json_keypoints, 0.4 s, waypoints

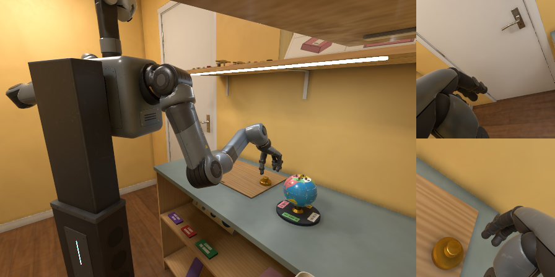R 463 -475 101, -4 0 -100, 80 -60 -3, 73, tips 17 2 124, 28 92 125, 6 92 124, -13 40 66. L 416 443 437, 0 -1 -100, -100 -1 0, 96, tips 17 13 122, 29 -106 123, 6 -107 125, -18 -107 121. Base. Camera -484 -598 495, 88 41 -25, 42 -91 -1
{"right": {"points": [467.4, -474.8, 220.5, 425.7, -447.6, 101.8, 500.3, -503.3, 99.3], "thumb": [16.7, 2.2, 123.9], "index": [27.7, 91.9, 124.9], "middle": [5.6, 91.7, 124.4], "ring": [-13.1, 40.2, 66.2]}, "left": {"points": [416.8, 444.6, 557.3, 358.4, 442.8, 437.5, 474.4, 443.7, 437.1], "thumb": [16.9, 12.7, 121.9], "index": [29.1, -106.0, 123.5], "middle": [5.6, -106.9, 124.6], "ring": [-18.0, -107.0, 121.0]}, "base": [0.0, 0.0, 0.000]}

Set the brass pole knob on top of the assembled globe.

{"right": {"points": [475.9, -462.8, 192.5, 436.7, -437.5, 72.6, 514.6, -488.7, 72.5], "thumb": [16.8, 1.7, 123.9], "index": [27.8, 91.6, 124.9], "middle": [5.6, 91.9, 124.4], "ring": [-13.1, 40.2, 66.1]}, "left": {"points": [417.1, 444.9, 557.1, 358.7, 443.1, 437.3, 474.7, 444.0, 436.8]}}
